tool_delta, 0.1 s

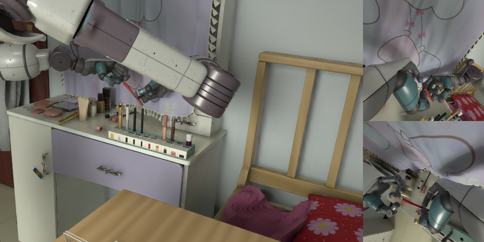R -153 400 1392, -88 41 -23, 1 50 86, 0, tips 24 45 133, 28 68 135, 9 56 79. L -203 351 1423, 79 48 -39, -48 7 -88, 14, tips 24 -34 133, 26 -83 135, 9 -54 93. Base. Camera 551, 3 33 94, 100 -8 0

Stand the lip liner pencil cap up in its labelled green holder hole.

R500500500t501508496i501492496m500500500 L497501515501499500501t500500500i500500500m500500500 B500500500
